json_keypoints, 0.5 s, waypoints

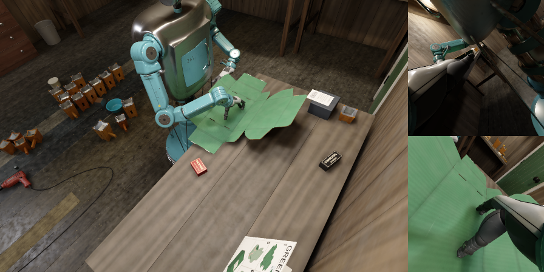R 380 -20 821, 1 -1 -100, 22 97 -1, 96, tips 15 -13 123, 21 106 124, 4 104 125. L 183 147 772, 10 -49 -87, -17 85 -50, 28, tips 55 -104 74, 26 -141 100, 6 -152 104. Base. Camera 876 -799 1804, -43 45 -79, 79 60 -9
{"right": {"points": [378.7, -18.3, 941.2, 367.4, -76.3, 821.8, 393.2, 36.8, 820.7], "thumb": [14.8, -13.0, 122.5], "index": [21.2, 106.0, 124.1], "middle": [4.2, 103.6, 124.9]}, "left": {"points": [170.6, 205.4, 875.9, 178.6, 167.1, 760.0, 186.8, 126.6, 783.7], "thumb": [55.4, -103.7, 74.1], "index": [26.5, -141.0, 100.2], "middle": [5.5, -151.7, 104.0]}, "base": [0.0, 0.0, 0.000]}

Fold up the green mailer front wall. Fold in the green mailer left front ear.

{"right": {"points": [378.4, -18.7, 930.6, 365.4, -78.3, 812.3, 390.8, 34.3, 809.1], "thumb": [15.5, -11.8, 123.0], "index": [21.1, 106.0, 124.2], "middle": [4.2, 110.0, 126.1]}, "left": {"points": [244.4, 194.6, 927.2, 246.4, 185.4, 804.9, 258.8, 139.1, 818.8], "thumb": [55.5, -103.6, 74.2], "index": [26.8, -143.2, 96.7], "middle": [4.4, -156.4, 98.6]}, "base": [0.0, 0.3, 0.000]}
